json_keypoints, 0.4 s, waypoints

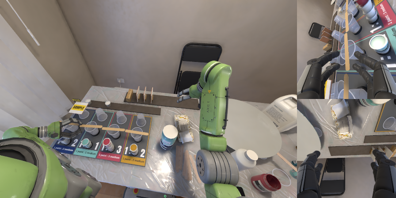R 553 -169 304, 34 2 -94, 0 100 2, 126, tips 18 -74 147, 18 74 147, -18 74 147, -18 -74 147. L 381 491 130, 53 -67 -51, -69 1 -73, 36, tips 18 26 147, 18 -25 147, -18 -25 146, -18 24 147. Base. Camera 110 13 782, 65 9 -75, 14 -99 0
{"right": {"points": [512.0, -171.3, 416.6, 553.2, -242.4, 302.6, 552.8, -96.4, 305.0], "thumb": [18.4, -73.8, 146.7], "index": [18.4, 73.7, 146.7], "middle": [-18.4, 73.7, 146.7], "ring": [-18.4, -73.7, 146.7]}, "left": {"points": [317.1, 571.9, 191.7, 361.8, 491.4, 109.9, 400.1, 490.8, 150.2], "thumb": [18.5, 26.2, 147.0], "index": [18.4, -25.4, 146.9], "middle": [-18.4, -24.9, 146.4], "ring": [-18.4, 24.4, 147.0]}, "base": [0.0, 0.0, 0.000]}

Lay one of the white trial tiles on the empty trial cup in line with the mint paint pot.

{"right": {"points": [512.0, -171.7, 416.4, 553.3, -242.6, 302.4, 552.9, -96.6, 305.0]}, "left": {"points": [337.0, 541.9, 243.1, 371.0, 478.5, 143.2, 415.1, 475.0, 175.4], "thumb": [18.5, 25.2, 146.6], "index": [18.4, -25.7, 147.4], "middle": [-18.4, -25.1, 147.1], "ring": [-18.4, 24.5, 147.0]}}
